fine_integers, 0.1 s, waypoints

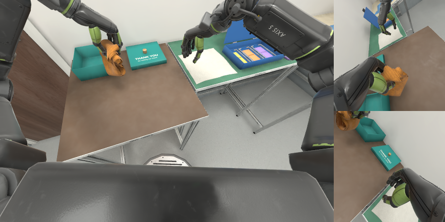R 527 -81 131, 0 1 -100, 74 68 0, 34, tips 15 22 124, 21 71 126, 4 72 125, -12 72 122, -28 74 109. L 462 209 176, -6 8 -99, -56 82 10, 10, tips 15 -31 125, 20 -57 126, 3 -56 125, -13 -53 122, -27 -52 109. Base. Camera 93 3 417, 51 2 -86, 3 -100 0
52735,-8098,13095,-12630,-28731,-78,3416,1456,2235,12441,2102,7145,12556,427,7156,12522,-1233,7160,12160,-2804,7420,10916,46249,20913,17618,9217,-29650,-1474,1044,1477,-3102,12452,1979,-5731,12557,321,-5561,12508,-1298,-5273,12193,-2719,-5176,10915,0,0,0

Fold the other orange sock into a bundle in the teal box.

52121,-8129,13357,-12521,-28835,-70,3410,1468,2213,12443,2099,7175,12554,430,7162,12519,-1229,7107,12155,-2799,7437,10916,45607,20881,17858,9243,-29654,-1472,0,1754,-5714,11515,1965,-4255,11971,396,-4852,12200,-1216,-4832,12001,-2797,-5262,10913,235,53,-60
